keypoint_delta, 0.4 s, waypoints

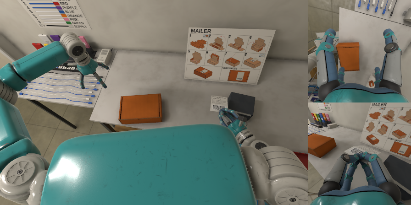R 223 738 332, -41 18 89, 69 70 18, 0, tips 0 -5 122, 6 0 122, 0 6 123, -6 0 122. L -360 610 489, -7 99 8, -71 -11 70, 126, tips 0 73 123, 73 0 123, 0 -73 123, -73 0 123. Base. Camera 1653, -11 87 48, 99 13 0

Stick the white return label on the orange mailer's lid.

R413497518483497491489504495t500522484i472500477m500468472r532500472 L500500500t500500500i500500500m500500500r500500500 B500500500
